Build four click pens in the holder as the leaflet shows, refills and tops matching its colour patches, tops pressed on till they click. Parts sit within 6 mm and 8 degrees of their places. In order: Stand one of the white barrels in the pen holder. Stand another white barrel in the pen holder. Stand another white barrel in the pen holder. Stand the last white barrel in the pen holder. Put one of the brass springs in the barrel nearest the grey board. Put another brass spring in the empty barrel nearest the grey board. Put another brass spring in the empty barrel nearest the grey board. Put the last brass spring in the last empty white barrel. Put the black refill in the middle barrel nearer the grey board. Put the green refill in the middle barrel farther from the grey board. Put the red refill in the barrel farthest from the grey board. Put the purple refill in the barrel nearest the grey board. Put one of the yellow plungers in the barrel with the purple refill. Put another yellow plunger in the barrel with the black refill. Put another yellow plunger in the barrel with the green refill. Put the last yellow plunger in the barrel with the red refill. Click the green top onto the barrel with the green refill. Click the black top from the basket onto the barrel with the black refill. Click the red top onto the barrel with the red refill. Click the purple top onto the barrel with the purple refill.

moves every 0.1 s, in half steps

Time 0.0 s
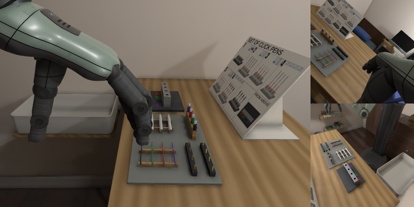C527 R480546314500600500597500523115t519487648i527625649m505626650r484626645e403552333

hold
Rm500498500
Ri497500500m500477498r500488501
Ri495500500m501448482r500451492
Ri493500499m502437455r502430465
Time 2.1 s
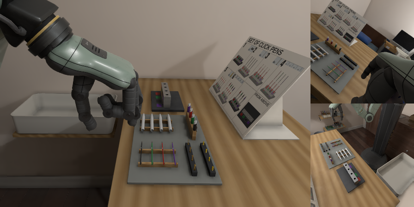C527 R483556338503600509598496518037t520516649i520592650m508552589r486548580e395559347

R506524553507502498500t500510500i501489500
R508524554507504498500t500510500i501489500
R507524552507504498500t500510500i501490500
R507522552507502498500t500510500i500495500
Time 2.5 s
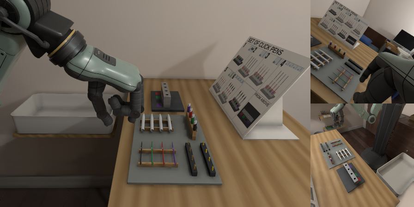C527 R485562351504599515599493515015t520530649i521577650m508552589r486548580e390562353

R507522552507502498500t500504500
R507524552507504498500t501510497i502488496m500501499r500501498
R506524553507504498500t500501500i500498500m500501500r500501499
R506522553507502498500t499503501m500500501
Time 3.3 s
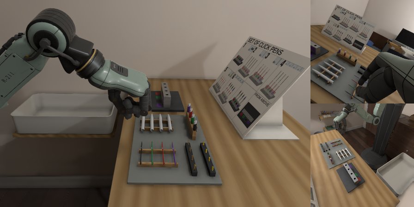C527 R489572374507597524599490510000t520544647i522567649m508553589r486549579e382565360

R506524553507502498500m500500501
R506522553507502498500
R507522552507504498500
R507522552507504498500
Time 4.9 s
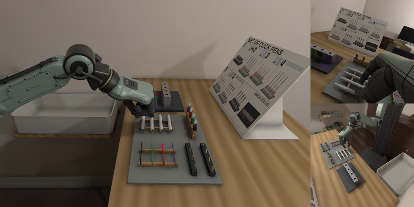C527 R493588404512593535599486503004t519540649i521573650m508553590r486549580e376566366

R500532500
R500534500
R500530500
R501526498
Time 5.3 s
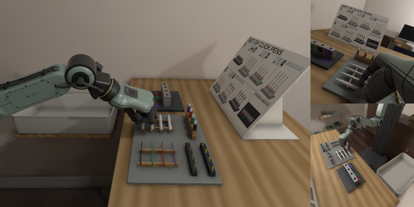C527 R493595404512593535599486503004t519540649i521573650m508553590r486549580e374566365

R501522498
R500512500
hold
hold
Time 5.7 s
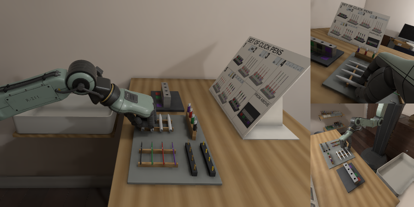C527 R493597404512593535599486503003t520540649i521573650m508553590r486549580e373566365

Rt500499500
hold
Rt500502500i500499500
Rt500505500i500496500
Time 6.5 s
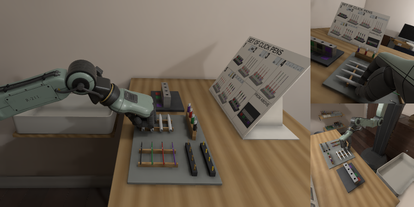C527 R493597404512593535599486503000t520543649i522569650m508553590r486549580e373566365

R500500500m500499496r500500496
R500492500
R500482500t500504499m500500496r500500496
R500470500t500503499m500500496r500500497
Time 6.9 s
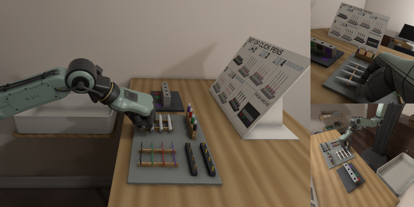C527 R493596404512593535599486503000t519544649i522569650m508552586r486549576e374566365

R500462500t501503499r500501497
R502460501i500497500m500500498
R502462501
R500476500
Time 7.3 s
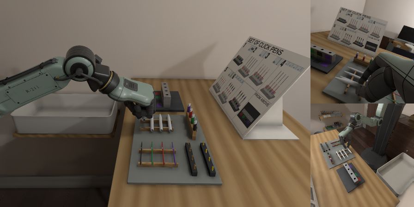C527 R493589404512593535599486503000t520544649i522570650m508552582r486550573e376566366

hold
hold
hold
R505494512493494494500
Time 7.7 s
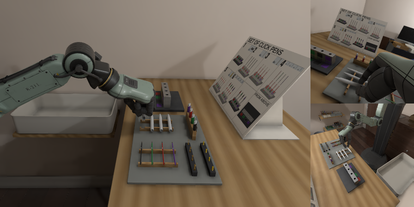C527 R493586404512593534599486504000t520544649i522570650m508552582r486550573e376566366

R508488523485488488500
R508484531478486482500
R510482534476484481500
R510480534476482481500
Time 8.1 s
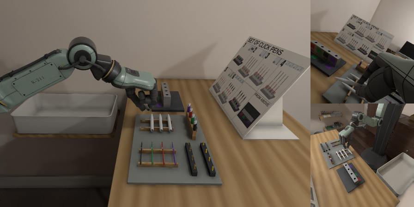C527 R496583411521596520595475519000t520544649i522570650m508552582r486550573e377566368

R512482532476482481500
R510484532477482479500
R510484534477482479500
R510484534476482481500
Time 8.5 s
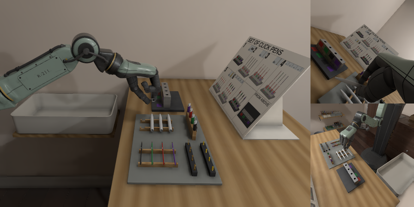C527 R499579417534594506587466537000t520544649i522570650m508552582r486550573e379565370

R510484534476482481500
R510484534476482481500
R510484532476484481500
R510484532477484479500
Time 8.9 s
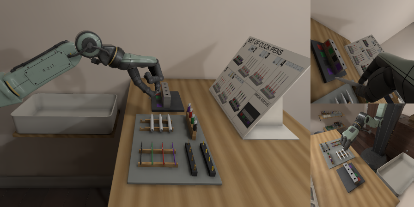C527 R502575424547588494576463554000t520544649i522570650m508552582r486550573e381564373

R508486531476482481500
R508486531476482481500
R510484532476482481500
R510484532476482481500
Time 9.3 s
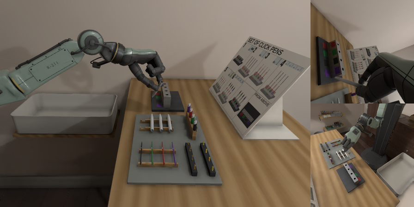C527 R504571431560578485562465571000t520544649i522570650m508552582r486550573e382564376

R510486532477482479500
R511488530476482481500
R511486530476482481500
R511486530476482481500t501504499i501495498
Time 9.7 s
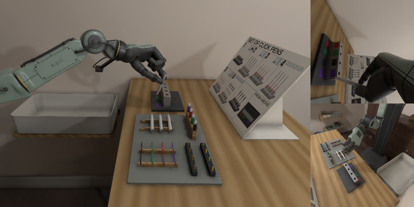C527 R507568436572567481549471583000t520544649i522570650m508552582r486550573e384563378

R509486529476482481500
R509488529476482481500t501505499i501495498m500501499r500500499
R511492530476482481500
R511494530476482481500m500500499
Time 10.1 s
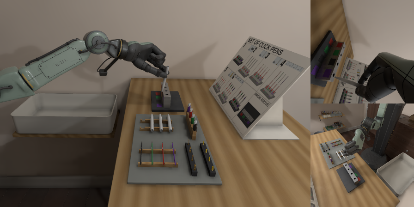C527 R510565444584550480531484594000t520544649i522569650m508553581r486550572e385562380

R509498527478482482500m500500499r500500499
R506508522481486485500
R504516516487490488500
R502512509493494494500t501504499i500497499
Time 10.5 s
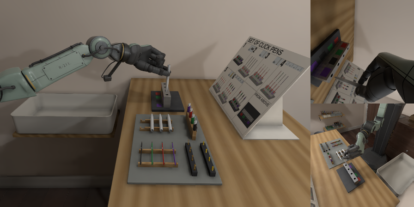C527 R512567448591538483521494598000t520544649i522569650m508553580r486550571e386562382

Rm500500501r500500501
hold
R501500498
hold
hold
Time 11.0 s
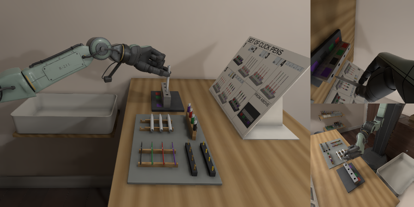C527 R512567448591538483521494598000t520544649i522569650m508553581r486550572e386562382

R499508502497500497500
R499516504495500495500
R499520504
R499522502
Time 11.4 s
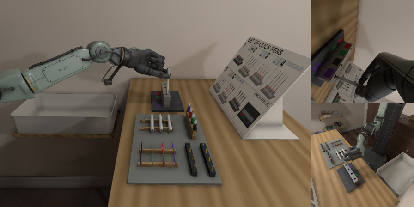C527 R512570449592536482521495598000t520544649i522569650m508553581r486550572e385562381

R500528500
R501536498
R500538500
R500536500
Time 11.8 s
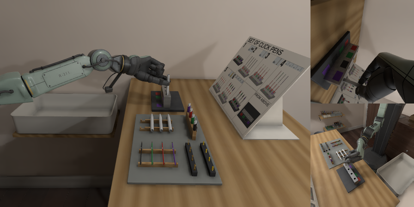C527 R512577449592536482521495598000t520544649i522569650m508553581r486550572e384562381

R500526500
R500516500
R498508499
hold
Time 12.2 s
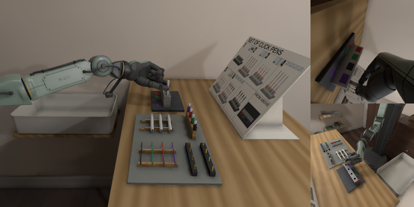C527 R512581449592536482521495598000t520544649i522569650m508553581r486550572e384562381

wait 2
Rt500503499i500497499r500500501
Rt500501500i500499500r500500501
R500500500t500499500i500501500r500500499
Rr500500499
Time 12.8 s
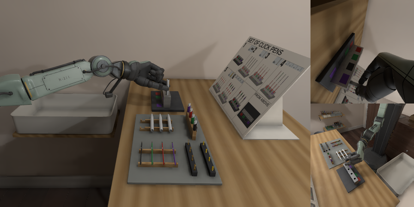C527 R512581449592536482521495598000t520543649i521570650m508553581r486550573e384562381

Rt500499500i500501500
Rt500499500i500501500
Rt500497500i499503500
Rt500496500i499504500
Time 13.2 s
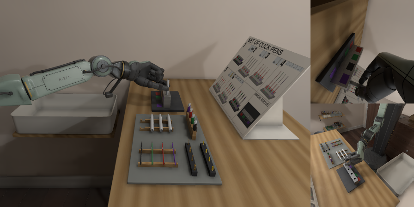C527 R512581449592536482521495598003t520541649i521572650m508553581r486550572e384562381

Rt500496500m500500503r500499503
Rm500498504r500499505
R498500501m500498505r500499506
R481496503m500499504
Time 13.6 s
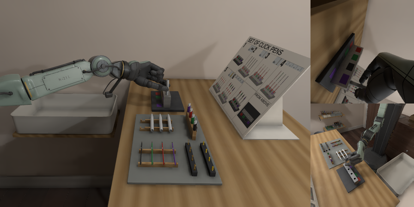C527 R511581449592536482521495598006t520538649i521575650m508551586r486549578e384563381

R464490505r500500503
R461480500505504503500m500501502
R470474490514510510500
R483484479519514515500
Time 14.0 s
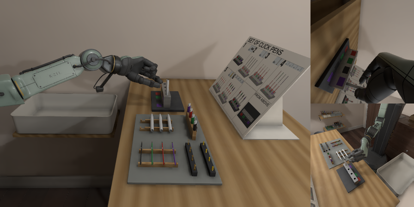C527 R504577448590540481524491597007t520538649i521575650m508552589r486549580e379564379

R495494474524516519500m500501501
R500500471526518519500
R500502469526518519500
R501502467524518519500
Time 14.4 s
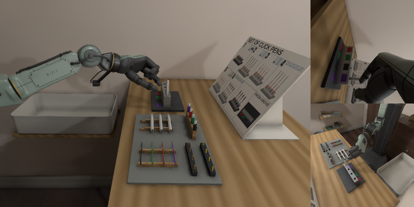C527 R503578441579558480540476588007t520538649i521575650m508553590r486549580e378565377

R501502467524518519500
R501502467526518519500
R502504469526518519500
R502502468524518519500
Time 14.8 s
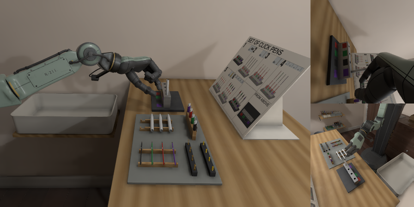C527 R502579434566573483556467576007t520538649i521575650m508553590r486549580e378565375

R501502467523518521500
R501504467525518521500
R502502468526518519500
R503502466524518519500
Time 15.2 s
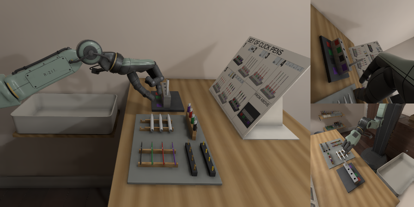C527 R502580427553585490570463561007t520538649i521575650m508553590r486549580e379565374

R501504465524518519500
R501504465526520519500
R501504467525518521500
R501504467523518521500
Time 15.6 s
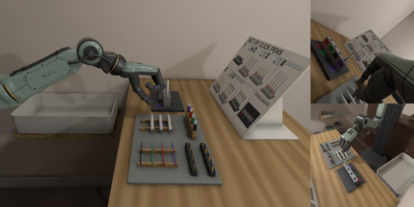C527 R501581420538592502583465543007t520538649i521575650m508553590r486549580e380565372

R501506465524518519500
R501506465526518519500
R501506465526518519500
R501506465524518519500
